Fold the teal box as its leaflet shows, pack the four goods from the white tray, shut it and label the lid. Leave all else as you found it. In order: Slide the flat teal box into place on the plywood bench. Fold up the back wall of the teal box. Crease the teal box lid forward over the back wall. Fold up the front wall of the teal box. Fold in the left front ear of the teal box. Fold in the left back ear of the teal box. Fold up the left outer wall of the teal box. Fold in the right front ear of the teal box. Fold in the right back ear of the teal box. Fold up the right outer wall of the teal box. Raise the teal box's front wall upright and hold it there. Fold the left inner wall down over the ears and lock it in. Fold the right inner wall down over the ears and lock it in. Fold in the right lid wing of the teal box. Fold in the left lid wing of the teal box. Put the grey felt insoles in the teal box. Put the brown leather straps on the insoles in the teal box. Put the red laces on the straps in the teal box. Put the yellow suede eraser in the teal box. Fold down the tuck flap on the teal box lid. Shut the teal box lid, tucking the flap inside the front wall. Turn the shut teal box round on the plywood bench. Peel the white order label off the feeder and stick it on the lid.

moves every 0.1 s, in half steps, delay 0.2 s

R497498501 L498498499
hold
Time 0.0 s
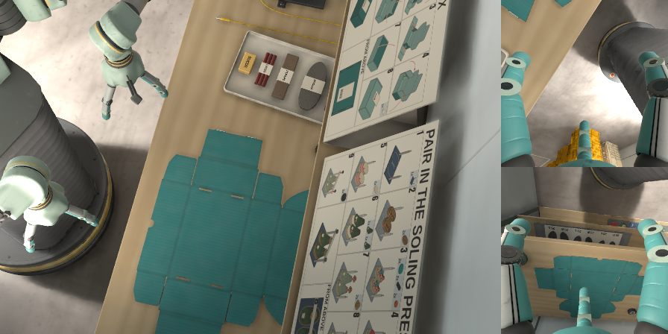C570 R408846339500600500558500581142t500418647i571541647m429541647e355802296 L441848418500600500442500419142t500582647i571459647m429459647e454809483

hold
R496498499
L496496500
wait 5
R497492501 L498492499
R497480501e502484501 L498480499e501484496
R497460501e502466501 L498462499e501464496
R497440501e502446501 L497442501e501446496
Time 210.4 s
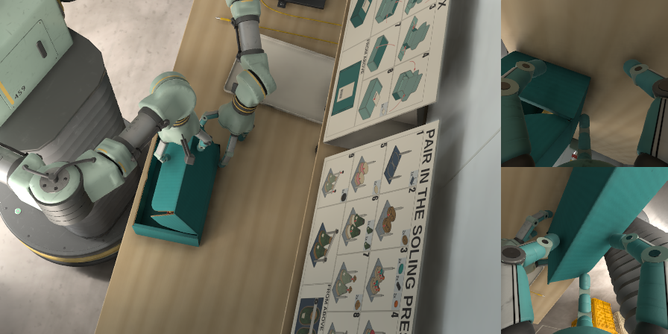C570 R471851385501600499402502519075t500453647i539523647m461523646e425785332 L497891402469592474583539540110t500564647i554469647m445468647e497817483

R447572509492500460500t500506499i495496499m505496499 L498498499499502497500
R454566507492500460500t500515498i485490497m514490497
R460560508493500463500t500525495i475484492m525484492
R469554507494500467500t500526494i474483491m525485491
R472552506495500470500t500515497i490492497m509495498
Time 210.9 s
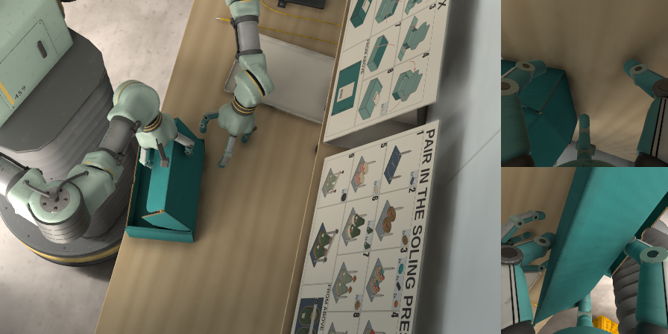C570 R464864386525597495405526518057t500456646i528518645m473516644e423792326 L497891402470592474585538537111t500564647i554469647m445468647e497817483

R473550504495500476500t500512499i500498502m499500503
R473546504497500481500t500505500i510504505m491503505
R476536501497500490500t500504500i507504503m490503504
Rt500503500i506504502m495503502
R486528498t500502500i504503501m497503501
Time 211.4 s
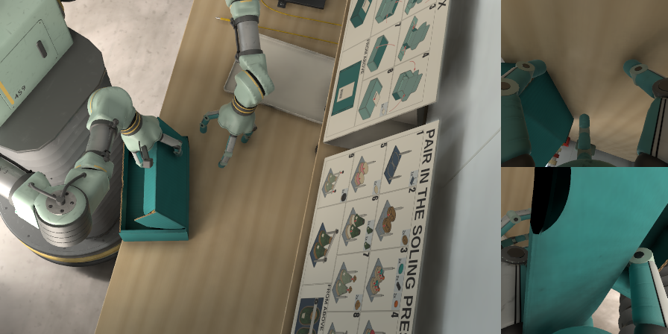C570 R461870388542591493411542517043t500463646i522512644m477512644e424796326 L497891402470592474585538537111t500564647i554469647m445468647e497817483

Rt500501500i504503502m497503501
Ri504502501m496503501
Rt500501500i504502501
Rm497502501
Rm497501500
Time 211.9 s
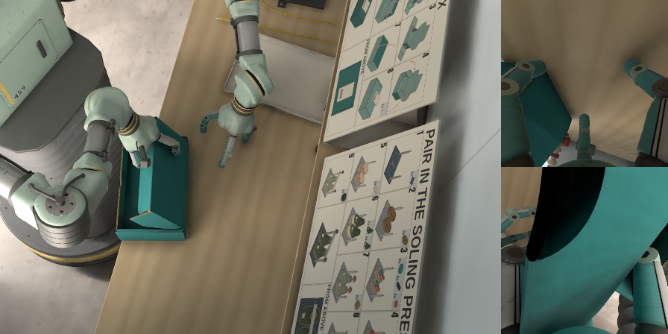C570 R460870388541591494411541517052t500461646i528516646m473516646e424796326 L497891402470592474585538538111t500564647i554469647m445468647e497817483

Rm497501500
R491524496t500501500m499500500
R493518497t500499500i499500500m500499500
R494512498t500498500i501501500m499501500
R496506499499500497500t500497500i503501500m497501500
R498500499t500496500i504502500m496502500
R498496499t500490500i512506500m486507500
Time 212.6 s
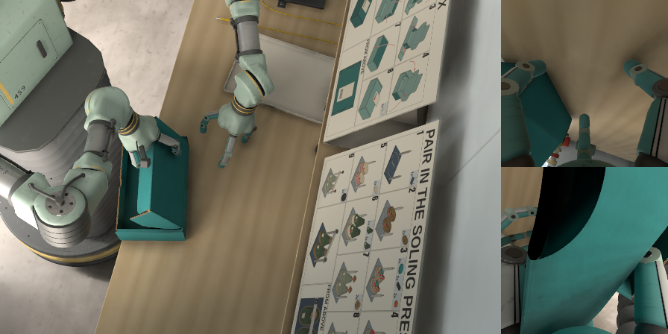C570 R460870388540591494410540517056t500458647i529517646m473517646e424795326 L497891402470592474585538538111t500564647i554469647m445468647e497817483

R498492499t500480500i521512500m475513500
R498490499t500472498i531517498m464518498
R500490500t500466496i537521495m458521494
R500488500t500468493i534519492m462519490
R498488499t500481495i525514492m472514490
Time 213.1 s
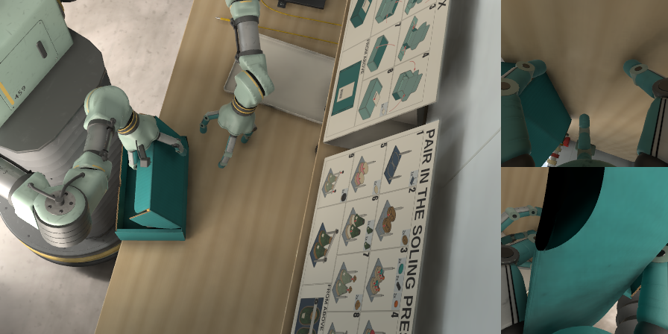C570 R460869388540591493410541517111t500434646i554532646m447532647e424794326 L497891402470592474585538538111t500564647i554469647m445468647e497817483

R498488499t500493498i513507495m485508493
R498488499t500502502i503501499m495502498
R498488499t500506504i496497503m503498503
R498488499t500516505i489493507m512494508
R498488499t500524506i476486512m527485513
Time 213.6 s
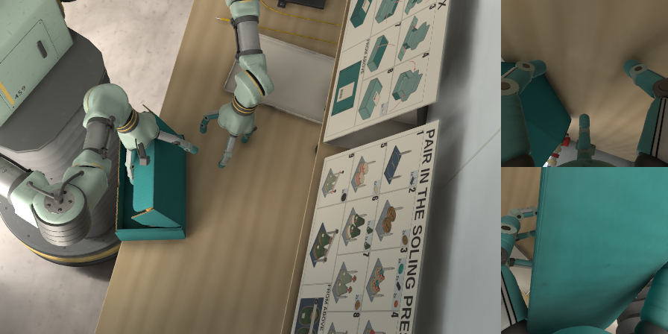C570 R460867388541591493410541517142t500410642i584549638m414548637e424793326 L497891402470592474585538538111t500564647i554469647m445468647e497817483

R498488499t500533505i460477513m542477513
R498488499t500539501i446469507m553470506
R498478499t500532499i454473501m543475500
R503464499t500518498i473483498m525485498
R505450498t500514496i483487489m518488488
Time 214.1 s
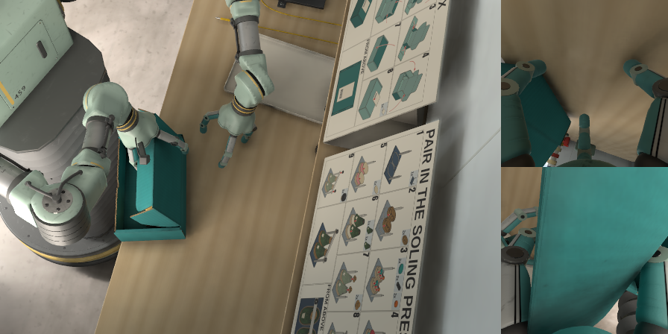C570 R460866388541591493411541517077t500453649i540524653m461523652e423792326 L497891402470592474585538538111t500564647i554469647m445468647e497817483

R509442499t500514494i496493491m506494491
R509436499502498501500t500516495i497494493m504494493
R512430498500496504500t500520498i500495499m500496500
R513420494500494511500t500513500i501497501m499499502
R516412493501490520500t500507501i502498502m498501503
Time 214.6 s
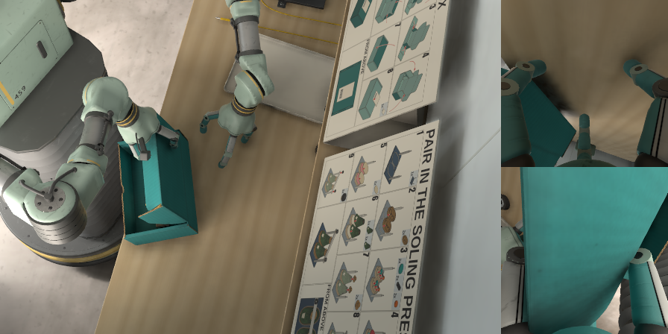C570 R462857388541591494410541517029t500474644i519511643m482508642e421786325 L497891402470592474585538538111t500564647i554469647m445468647e497817483

R516406492500488526500t500501500i502499501m497503502
R516402492501486530500i502500501m497503502
R516400492502484531500
R516400493502484531500t500501500i501500501m498502501
R515406495503484529500
